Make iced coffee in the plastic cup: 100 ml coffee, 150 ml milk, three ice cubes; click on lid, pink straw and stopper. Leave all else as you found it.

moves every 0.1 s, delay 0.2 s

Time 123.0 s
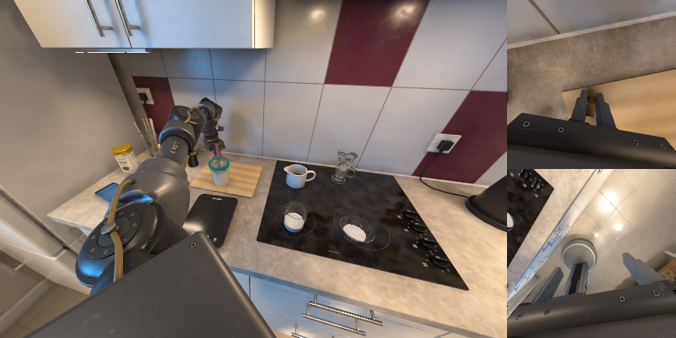C536 R612546229500600500564500423110e595479167 L452624446511598513578500437016e445549374 E550536

L546497473500515500500
L557500467500518500500
L560501465500518500500
L561501465500518500500
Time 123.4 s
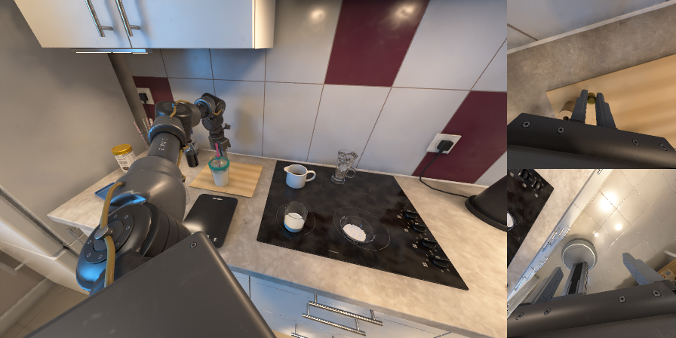C536 R612546229500600500564500423110e595479168 L468622436513598512566501425016e437546372 E550536

L561501465500519499500
L555501467499517499500e516494503
L546502472499514500500
L533507480499510500500
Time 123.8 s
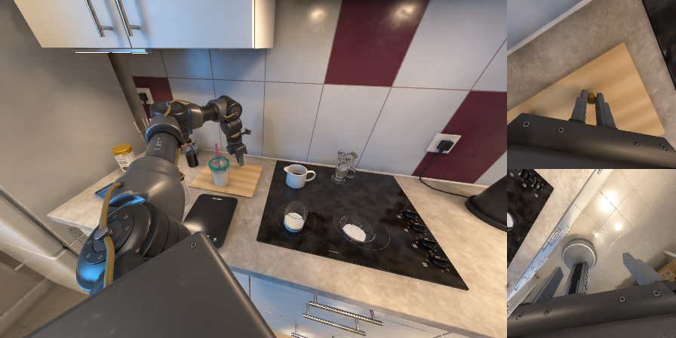C536 R612546229500600500564500423110e595480168 L488623425515598510548501412016e439545373 E550536

L520513488500507500500
L508515495
L503512499
L500507500
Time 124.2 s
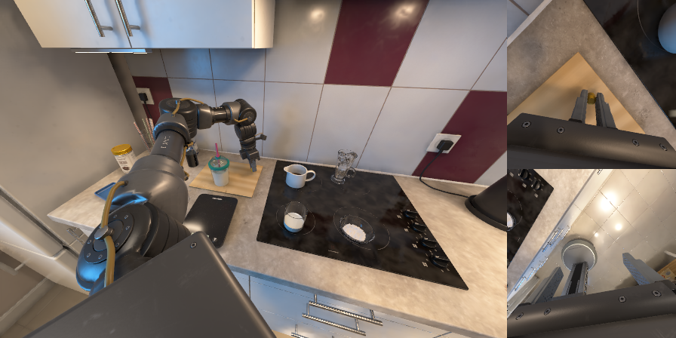C536 R612546230500600500564500423110e595479168 L500626418516599507537501407016e444546374 E550536

L500503500
hold
hold
hold
